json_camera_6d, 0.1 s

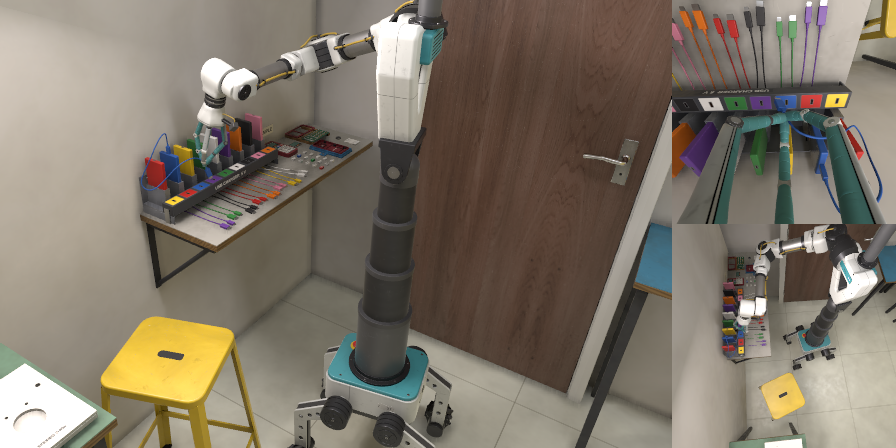R -398 -191 1754, -26 75 61, -87 9 -48, 0, tips 0 -1 199, 5 4 201, -5 4 201. Base. Camera 1737, 4 -85 -52
{"arm": {"position": [-0.398, -0.191, 1.754], "rotation": [0.418, 0.657, -0.627, -0.870, 0.092, -0.484], "gripper": 0.000, "thumb": [0.000, -0.001, 0.199], "index": [0.005, 0.004, 0.201], "middle": [-0.005, 0.004, 0.201]}, "base": [0.000, 0.000, 0.000]}

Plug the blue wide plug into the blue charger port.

{"arm": {"position": [-0.398, -0.191, 1.754], "rotation": [0.704, 0.580, -0.411, -0.659, 0.317, -0.682], "gripper": 0.039, "thumb": [0.000, 0.020, 0.189], "index": [-0.024, -0.014, 0.184], "middle": [0.026, -0.015, 0.185]}, "base": [0.000, 0.000, 0.000]}
